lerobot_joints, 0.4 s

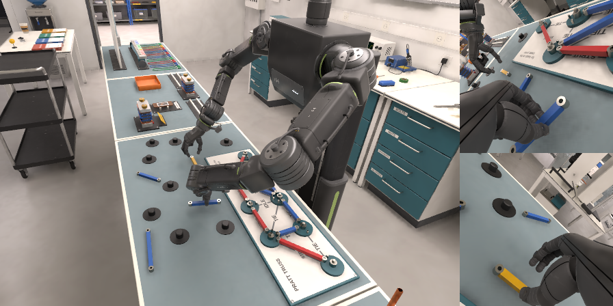R joints 11 62 -60 118 2 -52 74, 381 -247 52, 0 0 -100, 100 2 0, 31, tips 13 18 105, 20 61 105, 5 61 105, -9 34 56, -18 33 50. L joints 62 28 -105 79 110 -42 -78, 415 41 36, 0 1 -100, 35 94 1, 7, tips 13 -31 105, 18 -51 106, 4 -50 106, -8 -34 56, -18 -33 50. Torso joints 904. Base. Camera 639 757 737, -33 -77 -55, -93 37 3
{"right_j1.pos": 11.4, "right_j2.pos": 62.0, "right_j3.pos": -59.9, "right_j4.pos": 118.0, "right_j5.pos": 1.9, "right_j6.pos": -52.1, "right_j7.pos": 74.4, "right_grip.pos": 38, "right_thumb_x.pos": 12.7, "right_thumb_y.pos": 17.7, "right_thumb_z.pos": 104.7, "right_index_x.pos": 19.9, "right_index_y.pos": 60.9, "right_index_z.pos": 105.5, "right_middle_x.pos": 5.2, "right_middle_y.pos": 60.7, "right_middle_z.pos": 105.5, "right_ring_x.pos": -8.5, "right_ring_y.pos": 33.9, "right_ring_z.pos": 55.9, "right_little_x.pos": -18.0, "right_little_y.pos": 32.9, "right_little_z.pos": 50.5, "left_j1.pos": 61.6, "left_j2.pos": 27.8, "left_j3.pos": -104.6, "left_j4.pos": 79.3, "left_j5.pos": 109.8, "left_j6.pos": -42.2, "left_j7.pos": -77.6, "left_grip.pos": 8, "left_thumb_x.pos": 13.4, "left_thumb_y.pos": -31.2, "left_thumb_z.pos": 105.1, "left_index_x.pos": 18.0, "left_index_y.pos": -50.8, "left_index_z.pos": 106.0, "left_middle_x.pos": 3.8, "left_middle_y.pos": -49.8, "left_middle_z.pos": 105.8, "left_ring_x.pos": -8.2, "left_ring_y.pos": -33.6, "left_ring_z.pos": 55.7, "left_little_x.pos": -18.0, "left_little_y.pos": -33.1, "left_little_z.pos": 50.4, "t1.pos": 903.8, "forward.pos": 0.0, "left.pos": 0.0, "turn_left.pos": 0.0}

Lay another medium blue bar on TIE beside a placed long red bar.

{"right_j1.pos": 11.5, "right_j2.pos": 62.1, "right_j3.pos": -59.9, "right_j4.pos": 118.1, "right_j5.pos": 2.0, "right_j6.pos": -52.1, "right_j7.pos": 74.4, "right_grip.pos": 38, "right_thumb_x.pos": 12.8, "right_thumb_y.pos": 17.5, "right_thumb_z.pos": 104.1, "right_index_x.pos": 19.3, "right_index_y.pos": 61.0, "right_index_z.pos": 105.3, "right_middle_x.pos": 4.7, "right_middle_y.pos": 60.3, "right_middle_z.pos": 105.2, "right_ring_x.pos": -8.6, "right_ring_y.pos": 33.9, "right_ring_z.pos": 55.9, "right_little_x.pos": -17.7, "right_little_y.pos": 33.0, "right_little_z.pos": 50.6, "left_j1.pos": 69.2, "left_j2.pos": 43.0, "left_j3.pos": -115.8, "left_j4.pos": 103.6, "left_j5.pos": 89.7, "left_j6.pos": -24.8, "left_j7.pos": -41.2, "left_grip.pos": 0, "left_thumb_x.pos": 13.3, "left_thumb_y.pos": -52.8, "left_thumb_z.pos": 96.3, "left_index_x.pos": 17.2, "left_index_y.pos": -39.9, "left_index_z.pos": 102.2, "left_middle_x.pos": 4.1, "left_middle_y.pos": -41.3, "left_middle_z.pos": 102.1, "left_ring_x.pos": -8.2, "left_ring_y.pos": -33.7, "left_ring_z.pos": 56.1, "left_little_x.pos": -17.8, "left_little_y.pos": -32.7, "left_little_z.pos": 50.1, "t1.pos": 903.2, "forward.pos": 0.1, "left.pos": 0.0, "turn_left.pos": 0.0}
